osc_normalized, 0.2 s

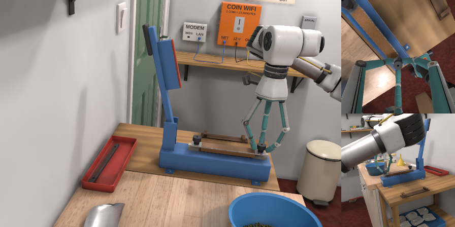R 413 146 94, -1 0 -100, -85 -52 1, 27, tips 0 -20 199, 17 10 199, -17 10 200. Camera 439 1080 545, 23 -89 -39, -96 -28 8

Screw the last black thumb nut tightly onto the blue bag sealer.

[0.001, 0.000, -0.004, -0.005, -0.014, 0.634, 0.79, 0.000, 0.019, 0.000, -0.012, -0.006, 0.000, 0.006, -0.006, 0.000]
